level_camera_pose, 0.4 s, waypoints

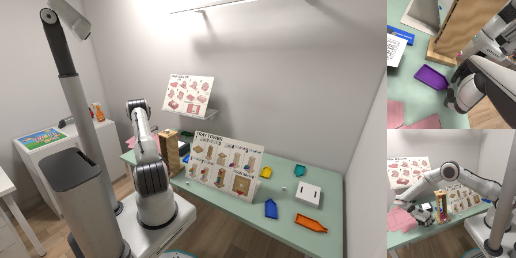R -321 746 1065, 0 100 0, 44 0 -90, 9, tips 24 44 154, 25 89 157, 9 61 100, -14 58 86, -31 57 78. Base. Camera 1561, -2 42 91, 100 5 0
R420686516500600500544500410009t500500500i500500500m500500500r500500500l500500500 B500500500

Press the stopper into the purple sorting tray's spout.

R420684516501600500546500411000t500506501i501493500m500501505r500499508l501499506
